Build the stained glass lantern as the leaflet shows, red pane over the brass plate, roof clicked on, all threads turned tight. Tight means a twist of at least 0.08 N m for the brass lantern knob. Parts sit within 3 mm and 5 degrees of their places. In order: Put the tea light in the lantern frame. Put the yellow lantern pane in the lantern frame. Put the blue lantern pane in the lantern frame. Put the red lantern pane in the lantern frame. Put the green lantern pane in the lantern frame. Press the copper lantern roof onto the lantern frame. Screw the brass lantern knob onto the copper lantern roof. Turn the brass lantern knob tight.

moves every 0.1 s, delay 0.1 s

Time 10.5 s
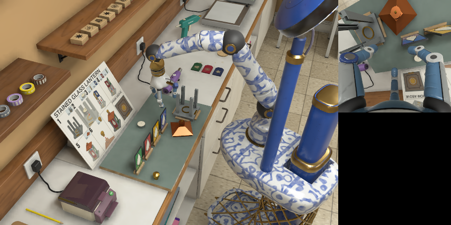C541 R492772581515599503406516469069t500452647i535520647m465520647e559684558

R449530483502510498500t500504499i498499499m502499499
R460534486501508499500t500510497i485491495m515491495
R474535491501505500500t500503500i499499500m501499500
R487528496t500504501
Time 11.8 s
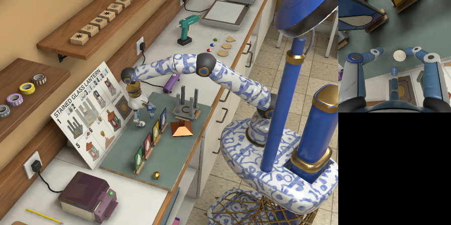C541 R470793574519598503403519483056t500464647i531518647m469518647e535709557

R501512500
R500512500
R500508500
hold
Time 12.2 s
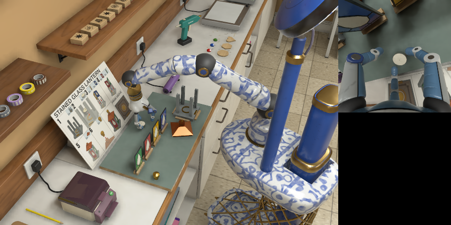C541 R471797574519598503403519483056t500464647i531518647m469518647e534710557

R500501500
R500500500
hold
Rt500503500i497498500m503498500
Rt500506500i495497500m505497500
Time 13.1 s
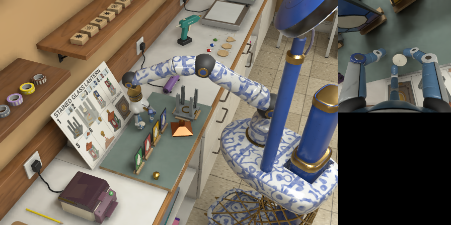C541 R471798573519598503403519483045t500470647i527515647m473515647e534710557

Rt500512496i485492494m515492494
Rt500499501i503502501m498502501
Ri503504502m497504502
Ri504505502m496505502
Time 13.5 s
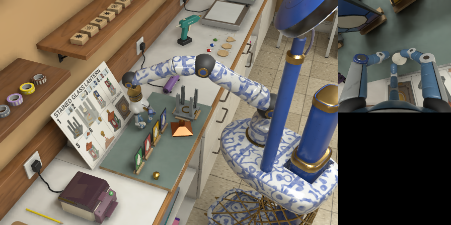C541 R471798573519598503403519483034t500476645i522512645m478512645e534710557

Ri502502501m498502501
Rt500497500i502501500m498501500
Rt500493500i505503500m495503500
R501499500
R501500500m496502500
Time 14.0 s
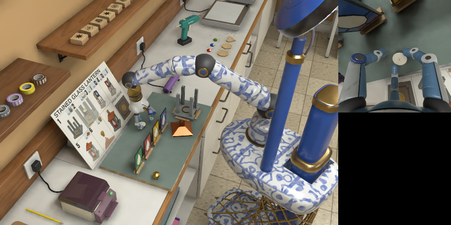C541 R471798573519598503403519483045t500469647i527515647m474516647e534710557

R501501500
R501502500e500500495
R501503500e500500495
R500503500e500501498
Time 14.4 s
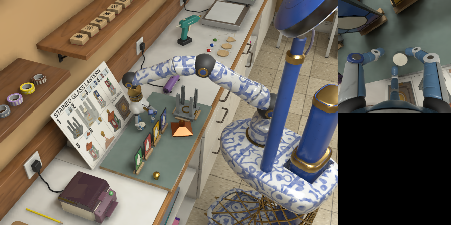C541 R471799574519598503403519483054t500465647i530517647m470518647e534710556

R500503501
hold
hold
hold
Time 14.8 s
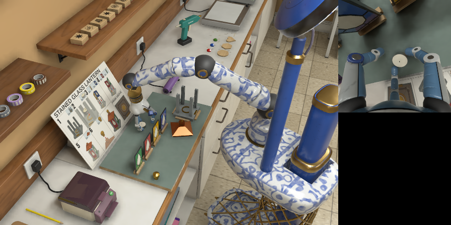C541 R471800573519598503403519483054t500465647i530517647m470518647e534710556

Rt500505500i495497500m505497500
hold
Rt500505500i495497500m505497500
Ri496498499m504498499
Rt500506498i492495497m508495497
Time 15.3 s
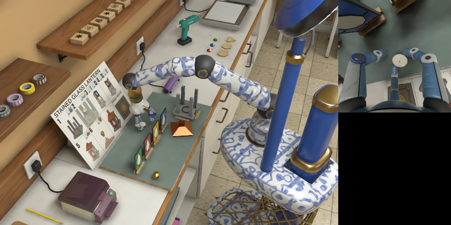C541 R471800573519598503403519483043t500471647i526515647m474515647e534710556

Rt500501500i499500500m501500500
hold
hold
hold
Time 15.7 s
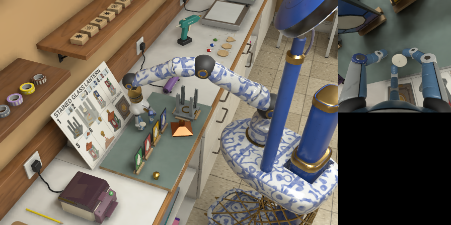C541 R471800573519598503403519483041t500473646i525514647m475514647e534710556

R500494500t500499500
R501485500m502500499
R504471502501501501500
R510460504501503501500i498500499
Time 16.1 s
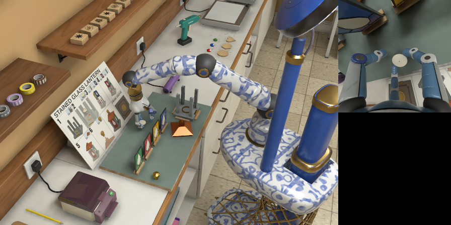C541 R472797573519598503403519483042t500472646i525514647m475514647e535709556

R522455509500507501500
R534455515500510502500
R544462520500513503500m502500500
R551469522500515503500
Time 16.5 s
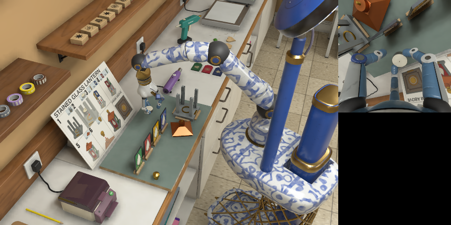C541 R483777578515599502401516495042t500471646i525514647m475514647e546695556

R554474524500516502500
R555476524500516502500
R555476524500517502500i498500499
R553477523500517502500m503499499
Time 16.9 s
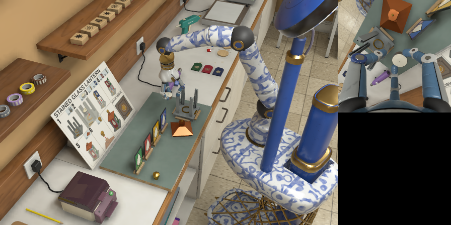C541 R506766588510599499402510518042t500471646i525514647m475515647e567680557

R548485521500515502500
R540496517500512502500i497500500
R524506511500507501500
R509511505i497499500
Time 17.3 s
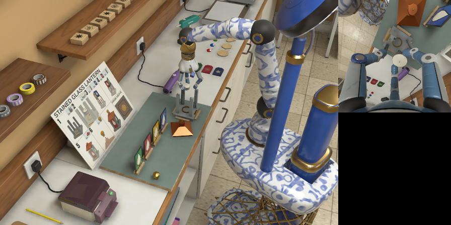C541 R525762596505600498407506537042t500471646i525515646m475514647e585673556

R501508501
R500503500500500499500
hold
hold
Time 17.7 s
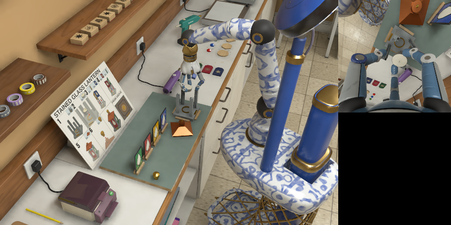C541 R526764596506600497408507538041t500471646i525514647m475514647e585673556

R500504500i497499499
R500510500
R500520500
R500530500m503499499
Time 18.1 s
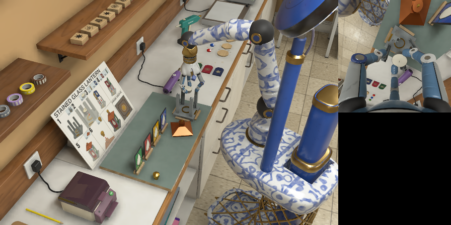C541 R526768596506600497408507538041t500471646i525514647m475514647e584673557

R500536500
R500538501
R500537501
R500535500i496500499
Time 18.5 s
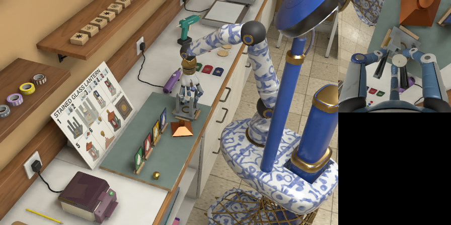C541 R526783596507600497408507538041t500471646i525514647m475514646e578675559

R499527500m504500500
R499518501
R500511500
R500506500
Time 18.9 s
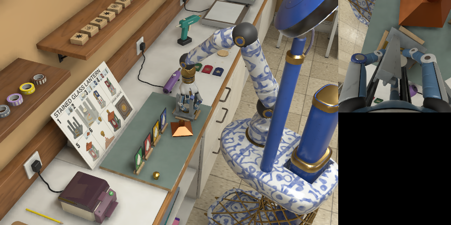C541 R525794597507600497408507538041t500471646i525514647m475514647e571679562

R502503499
R503502499
R502502500500500499500
R500501500499500498500m504500498
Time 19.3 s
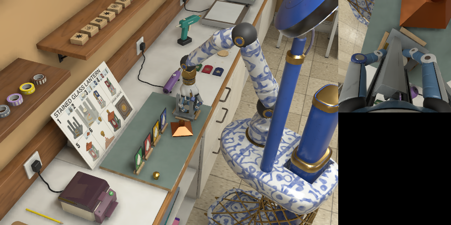C541 R526796596506600497408507538041t500471646i525515647m475515647e570679562

R499501500
hold
Rm503499499
hold
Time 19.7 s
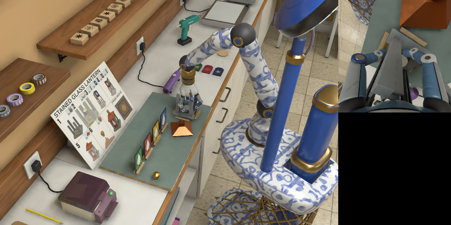C541 R526796596508600496408509538041t500471646i525515647m475515646e569679562

Rt500497500i499501499m500501499
Rt500492500i504503499m496504499
Rt500493500i505504499m495504499
Ri506504500m495504500
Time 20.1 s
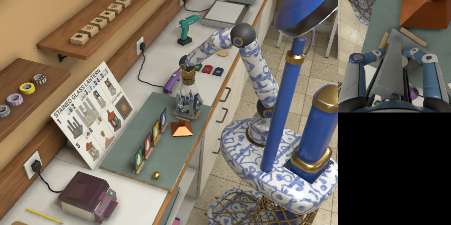C541 R526796596508600496408509538048t500466646i526516646m473516646e569679562

Ri504502501m496501501
Ri502500501m498500501
hold
hold
R500495500t500505500i496497500m504497500
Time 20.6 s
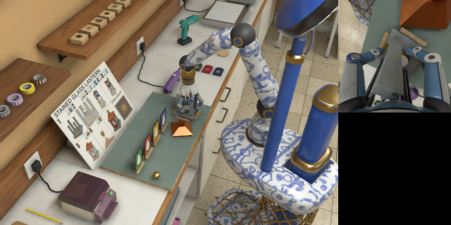C541 R526796596508600496408509538057t500464646i531518647m469518646e569679562

R500487500t500511500i491495500m509495500
R500476500t500512500i490494500m510494500
R500465500t500502499i496498499m503498499
R500454500t500505498i492495497m508495497
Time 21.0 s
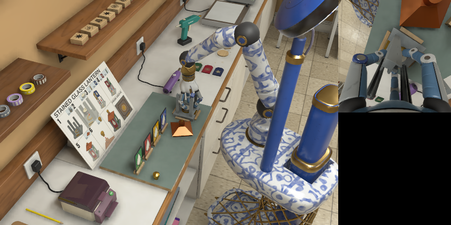C541 R526788596508600497408509538037t500475646i523513647m477513647e572678561

R499447499t500502500i497498500m503498500
R492450491t500504499i496498499m504498499
R484459480500500500500t500506498i493496497m507496497
R474477467500500501500t500498501i501501501m499501501
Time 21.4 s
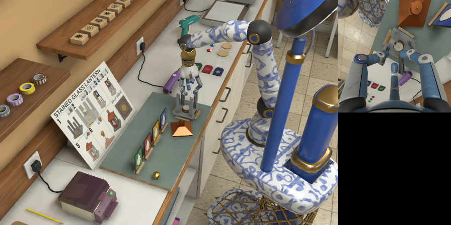C541 R524767594507600497408508538028t500477645i519511645m481511645e582674557

R467493459501500502500t500501500i498499500m502499500
R463501455t500498502i504502503m496502503
R463502454500499502500t500501500i498499500m502499500
R463503455500499503500t500499501i503502501m498501501e480506488
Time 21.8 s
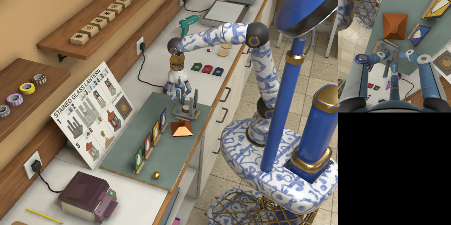C541 R509764576506600499408506538027t500478646i518510646m482510646e579674554

R463503455500500503500
R463502454501500503500
R465503456501500503500
R472509464
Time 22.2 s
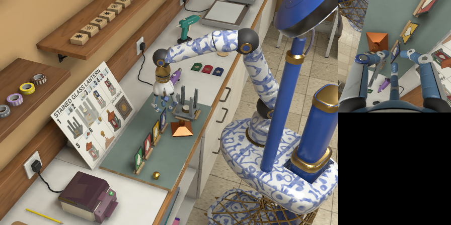C541 R493765557502600500407502538029t500477646i520512646m481511646e570678549

R479515474500499502500
R488516486
R495513495
R499507499
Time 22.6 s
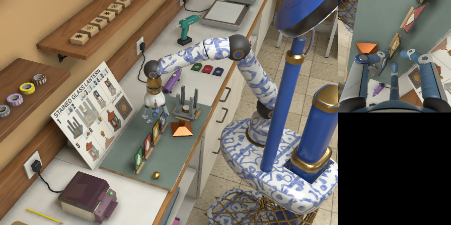C541 R485771548501600501407501537030t500477646i520512646m481511646e562682545

hold
hold
R501504501500501501500t500502500i498499500m502499500
R500508502t500505500i496498500m504498500
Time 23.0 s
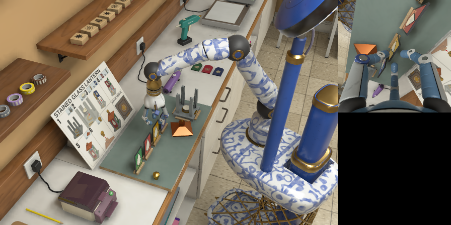C541 R485772547500600500407500537030t500477646i520512646m481511646e561682545

R500514502500501500500
R500518501t500505500i496497500m504498500
R500516500t500505500i496497500m504498500
R501510500t500505500i496497500m504498500
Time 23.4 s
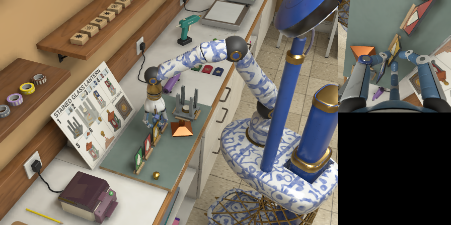C541 R485778548500600500408500539019t500483646i516509647m485509646e559683545

Rt500505500i496498500m504498500
R500501500t500505500i496498500m504498500
Rt500505500i495498500m504497500
Rt500499500i495497500m504497500
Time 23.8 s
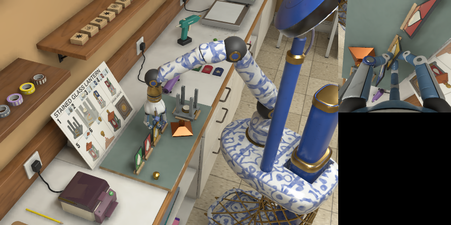C541 R485780548500600500408500539009t500489647i512507647m489507647e559684545

Rt500499500i500499500m505497500
Rm505496499
R500499500t500502499i499499499
R500495500t500516492i480488488m518489487
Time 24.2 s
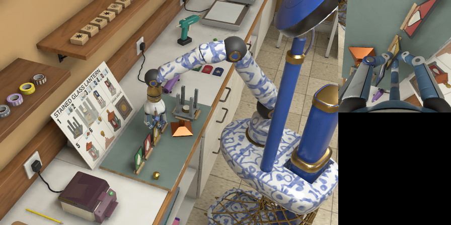C541 R485780548500600500408500539006t500487647i510506647m493505647e559684545

R500488500t500529481i466480470m532481469
R501475501t500536470i460477454m538477453
R501464501500499500500t500535471i462478455m538477454
R503454504499496500500i462477456
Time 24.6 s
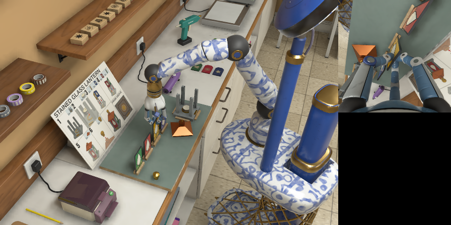C541 R485772548500600500408500538000t500491645i505504645m496504645e561683545

R506447508499491500500t500534473m537477455
R511446514500485499500
R516449520500479499500
R520457527499471499500
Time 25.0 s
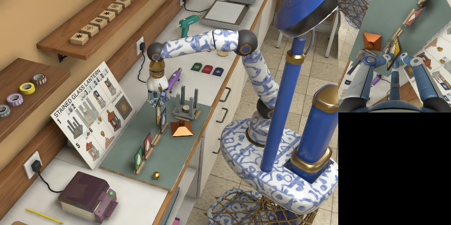C541 R489750552500600500402500522000t500491645i505504645m496504645e568678547

R525464534499464499500
R527474536499462499500
R528482537499461498500
R528490537499460498500
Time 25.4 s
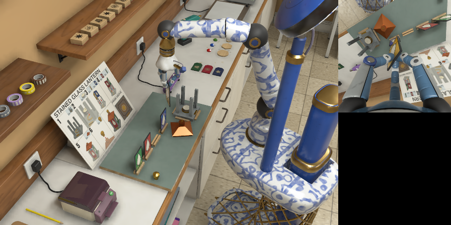C541 R500736566500600498405500470000t500491645i505504645m496504645e578674552

R528495537499460499500
R529500537499460499500
R528505536500462499500
R522516529500469499500
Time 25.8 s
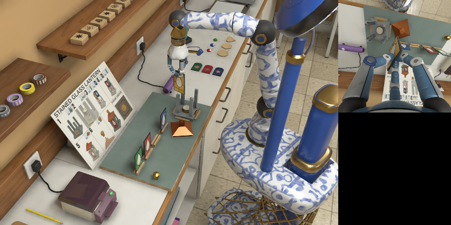C541 R512735582503600497438500422000t500491645i505504645m496504645e585672555

R515524519500478499500
R508522510500488499500
R503514504
R501507501
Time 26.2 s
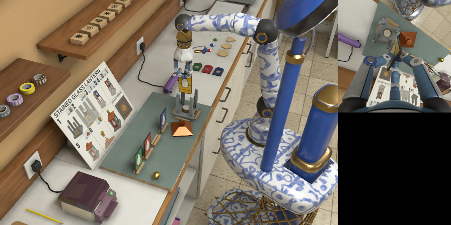C541 R518744589505600498462500408000t500491645i505504645m496504645e588672556

R500502500
hold
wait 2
R500502500
R499504500499501501500
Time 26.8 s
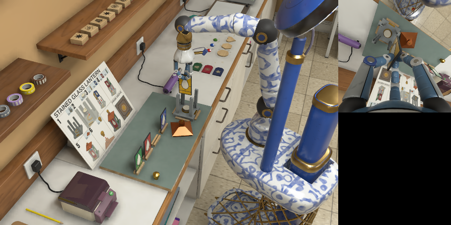C541 R518745589505600498461500408000t500491645i505504645m496504645e587672556

R499505500498502501500
R500505500
R500505501
R499503501
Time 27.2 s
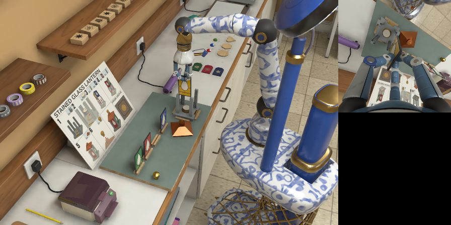C541 R518747589504600496460498408000t500491645i505504645m496504645e587672556

R499501501
R500501500
R501502499501500502500
R502503499501500503500
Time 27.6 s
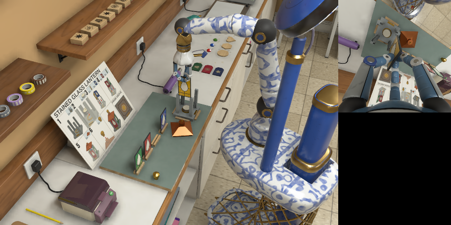C541 R517748589504600496460498409000t500491645i505504645m496504645e586672556

R503504499501500503500
R503504499501500502500
R503503499
R501501499500500501500
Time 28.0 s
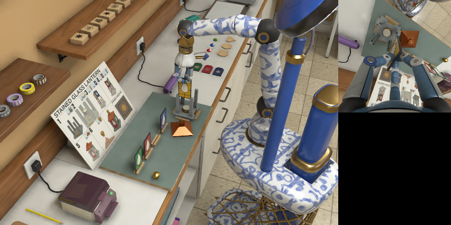C541 R518750589500600498460498408000t500491645i505504645m496504645e589672555

R500500500
hold
hold
R500506500
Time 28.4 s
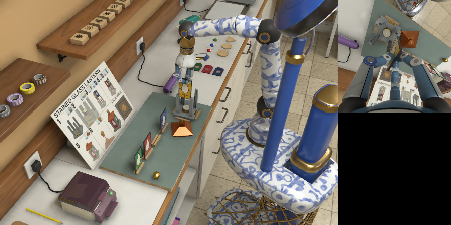C541 R519751589499600498460498408000t500491645i505504645m496504645e590671555

R500513500
R500524500
R500534500
R500539501
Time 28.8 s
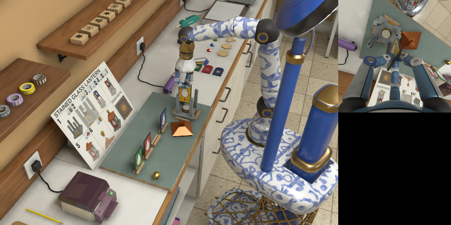C541 R519759589499600498460498408000t500491645i505504645m496504645e588672556

R500537501
R501528500e489503500
R500519500e491503499
R500512500501500500500
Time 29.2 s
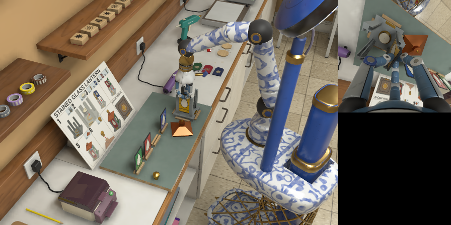C541 R519773589499600497460497408000t500491645i505504645m496504645e583673557

R500507500
R500503500
hold
hold
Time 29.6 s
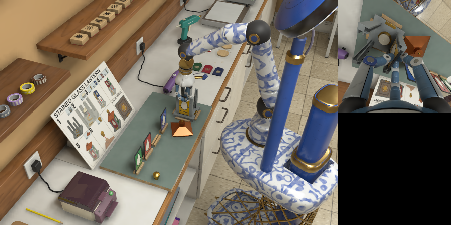C541 R518776589499600498460498408000t500491645i505504645m496504645e581674558

R500500500t500527481i469481470m531480469
Rt500510495i488492492m512492492
Rt500499500i500500501m499500500
Rt500499500i501500500m499500500
Rt500499499i501501499m499500499
Rt500499499i501500499m499500499
Rt500495500i505502500m494503500
Rt500487500i511505500m486507500
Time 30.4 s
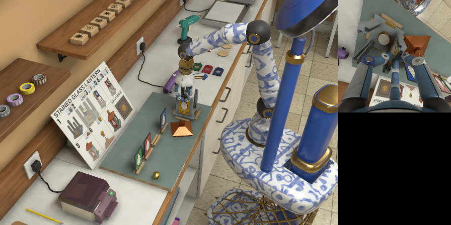C541 R518776589499600498460498408005t500488646i508506645m493506646e581674558

Rt500489501i512505501m485506500
Rt500495501i508504501m491503501
Rm497501501
R500499500
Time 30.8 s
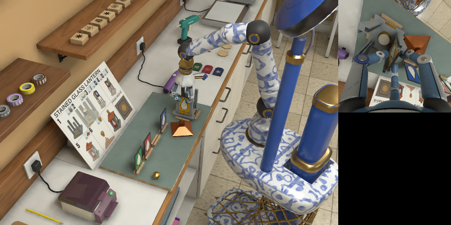C541 R518776589499600498460498408030t500476646i518511646m480512646e581674558

R500498500
R500494500
R500488500500501500500
R498478498500505500500
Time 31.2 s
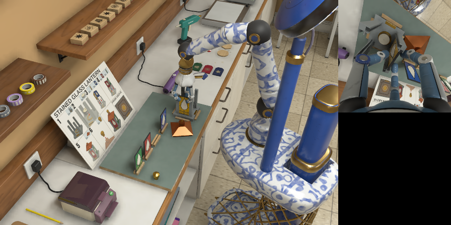C541 R518775589499600498460498408030t500477647i519511646m480512647e582674557

R493470494500512500500
R486476488500524500500
R480487484500535499500
R478496482500539499500
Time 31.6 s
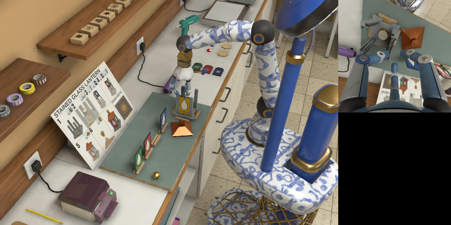C541 R516766587499600499448498415030t500477647i519511646m480512647e584673555

R477501481500540500500
R477502482500540500500
R477502482500541500500
R478502481500541500500
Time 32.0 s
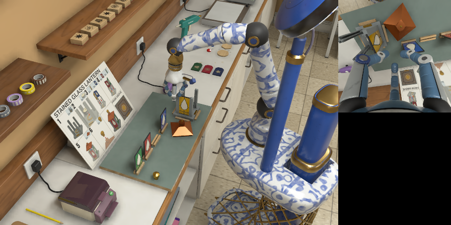C541 R505764579500600500406499465030t500477647i519511646m480512647e578675554

R479503481500540500500
R481508484500535500500
R484514488500528500500
R491515493500518501500
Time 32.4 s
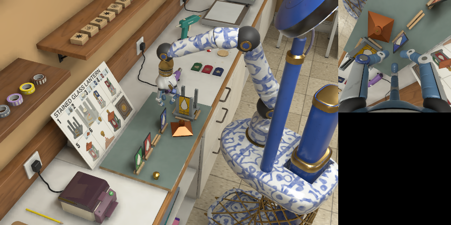C541 R496766571500600500402500522030t500477647i519511646m480512647e570678552

R497513497500508501500
R500507499
hold
R500500500
